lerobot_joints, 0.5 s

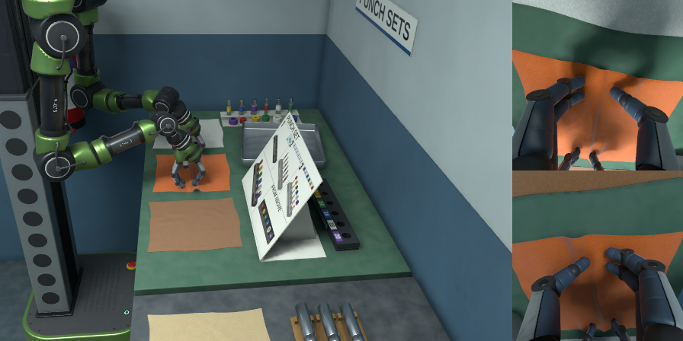R joints -23 -16 120 -16 -67 -156, 404 -112 836, 0 0 -100, -100 0 0, 22, tips 0 -20 144, 12 20 146, -12 18 145. L joints -31 -12 117 -23 -72 -144, 406 71 837, 0 0 -100, 100 7 0, 36, tips 0 27 146, 12 -26 147, -12 -26 147. Torso joints 644. Base. Camera 409 -1600 1798, 13 84 -52, 99 -12 4
{"right_j1.pos": -23.2, "right_j2.pos": -15.8, "right_j3.pos": 119.6, "right_j4.pos": -15.9, "right_j5.pos": -67.1, "right_j6.pos": -155.6, "right_grip.pos": 17, "right_thumb_x.pos": 0.0, "right_thumb_y.pos": -19.6, "right_thumb_z.pos": 144.3, "right_index_x.pos": 11.5, "right_index_y.pos": 20.3, "right_index_z.pos": 145.7, "right_middle_x.pos": -11.5, "right_middle_y.pos": 18.4, "right_middle_z.pos": 145.5, "left_j1.pos": -31.3, "left_j2.pos": -12.0, "left_j3.pos": 116.6, "left_j4.pos": -23.0, "left_j5.pos": -71.8, "left_j6.pos": -144.2, "left_grip.pos": 28, "left_thumb_x.pos": 0.0, "left_thumb_y.pos": 26.9, "left_thumb_z.pos": 145.6, "left_index_x.pos": 11.5, "left_index_y.pos": -25.9, "left_index_z.pos": 146.8, "left_middle_x.pos": -11.5, "left_middle_y.pos": -26.2, "left_middle_z.pos": 146.8, "t1.pos": 643.9, "forward.pos": 0.0, "left.pos": 0.0, "turn_left.pos": 0.0}

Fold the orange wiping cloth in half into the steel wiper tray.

{"right_j1.pos": -23.2, "right_j2.pos": -15.8, "right_j3.pos": 119.2, "right_j4.pos": -15.7, "right_j5.pos": -66.9, "right_j6.pos": -155.6, "right_grip.pos": 13, "right_thumb_x.pos": 0.0, "right_thumb_y.pos": -16.9, "right_thumb_z.pos": 145.5, "right_index_x.pos": 11.5, "right_index_y.pos": 16.9, "right_index_z.pos": 145.7, "right_middle_x.pos": -11.5, "right_middle_y.pos": 16.4, "right_middle_z.pos": 146.2, "left_j1.pos": -31.4, "left_j2.pos": -12.1, "left_j3.pos": 116.2, "left_j4.pos": -23.1, "left_j5.pos": -71.4, "left_j6.pos": -144.0, "left_grip.pos": 32, "left_thumb_x.pos": 0.0, "left_thumb_y.pos": 29.6, "left_thumb_z.pos": 146.2, "left_index_x.pos": 11.5, "left_index_y.pos": -29.1, "left_index_z.pos": 147.6, "left_middle_x.pos": -11.5, "left_middle_y.pos": -27.6, "left_middle_z.pos": 147.6, "t1.pos": 643.5, "forward.pos": -0.1, "left.pos": -0.1, "turn_left.pos": 0.0}
